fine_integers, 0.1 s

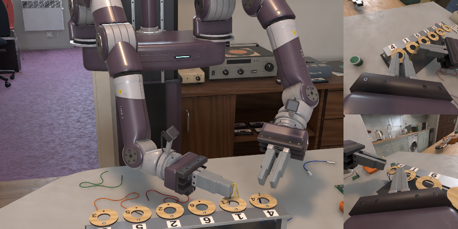R 622 67 875, 71 70 -7, 71 -71 1, 0. L 622 156 888, 62 -56 -55, -67 -74 0, 14. Base. Camera 1310 -164 1303, -92 16 -35, 17 98 0
62230,6710,87505,-18296,-7629,-17111,0,62243,15595,88771,23304,-9018,12656,1400,0,0,0

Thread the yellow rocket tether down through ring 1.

62216,6684,87184,-18300,-7625,-17116,0,62228,15591,88787,23306,-9020,12653,1400,-1,3,-1
